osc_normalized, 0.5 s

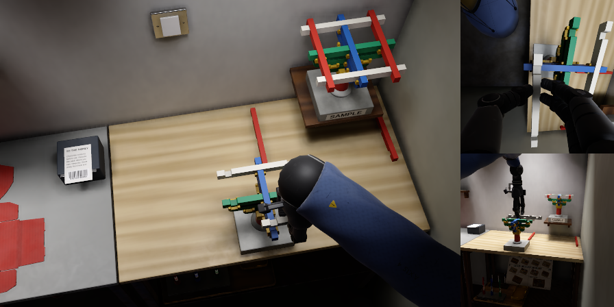R 598 -281 258, 11 6 -99, 89 45 13, 10, tips 0 -18 176, 15 14 178, -15 15 178. Base. Camera 169 -286 1343, 44 15 -88, 30 -95 -1

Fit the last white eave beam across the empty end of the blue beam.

[-0.181, 0.349, -0.065, 0.000, 0.000, 0.000, 1.00, 0.000, 0.000, 0.000, 0.000, 0.000, 0.000, 0.000, 0.000, 0.000, 0.000, 0.000, 0.000]
